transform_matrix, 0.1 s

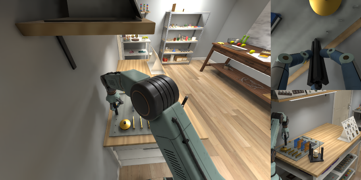R 499 322 107, 0 0 -100, -24 97 0, 18, tips 0 -16 146, 17 9 146, -15 8 146. Base. Head -5 41. Camera 58 204 657, 75 -6 -66, -8 -100 0
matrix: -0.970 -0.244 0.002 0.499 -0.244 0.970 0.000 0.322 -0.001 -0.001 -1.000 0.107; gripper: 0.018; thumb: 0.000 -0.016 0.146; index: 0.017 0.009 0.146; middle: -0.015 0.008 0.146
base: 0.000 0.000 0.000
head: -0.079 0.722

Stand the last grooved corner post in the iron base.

matrix: -0.972 -0.236 0.002 0.499 -0.236 0.972 0.000 0.320 -0.001 -0.001 -1.000 0.130; gripper: 0.002; thumb: 0.000 -0.009 0.142; index: 0.005 0.004 0.141; middle: -0.002 0.002 0.140
